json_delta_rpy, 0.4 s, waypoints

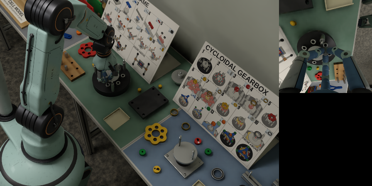R 310 115 94, -1 0 -100, -79 62 0, 9, tips 0 -12 146, 11 6 146, -11 6 146. Base. Camera -164 -708 1265, 37 46 -81, 78 -62 0

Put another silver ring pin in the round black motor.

{"arm": {"position": {"x": -0.2, "y": -0.6, "z": -2.7}, "rotation": {"roll": 0.1, "pitch": 0.0, "yaw": 0.0}, "grip": 0.00, "thumb": {"thumb_x": 0.0, "thumb_y": 10.5, "thumb_z": -5.2}, "index": {"index_x": -12.3, "index_y": -7.2, "index_z": -7.7}, "middle": {"middle_x": 12.3, "middle_y": -6.6, "middle_z": -7.1}}, "base": {"forward": -0.1, "left": -0.1, "turn_left": 0.0}}
